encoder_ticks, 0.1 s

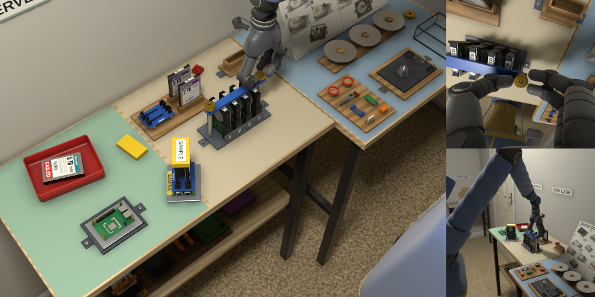R joints 144 4 -136 107 -37 41 -96, 696 50 124, 0 0 -100, 26 -96 0, 25, tips 0 -25 158, 15 22 160, -15 23 160. Torso joints 444. Camera -95 732 1170, 50 -36 -79, -58 -81 0
3690,2098,497,3263,1622,2519,957,25,0,-25,158,15,22,160,-15,23,160,444

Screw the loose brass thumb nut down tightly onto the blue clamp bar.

3714,2076,458,3269,1687,2527,675,22,0,-23,158,15,21,160,-15,21,160,444
